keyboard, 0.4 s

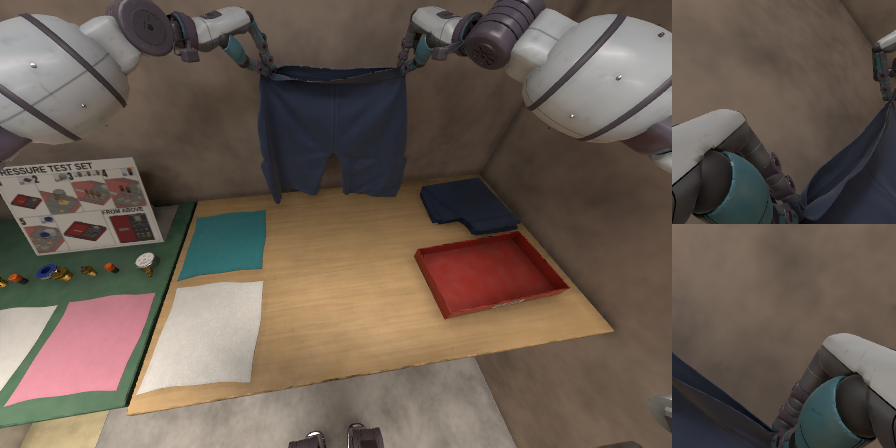R 177 190 701, -23 78 58, -28 -62 73, 0, tips 19 47 153, 25 64 155, 9 55 78. L -179 190 687, 41 77 48, -51 63 -59, 0, tips 20 -47 154, 31 -64 155, 6 -61 154. Base. Camera 696, 0 77 64, 100 0 0

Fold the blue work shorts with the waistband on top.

R> a1 f9 w19 i1 j1 L> a2 f10 w20 q2 l1
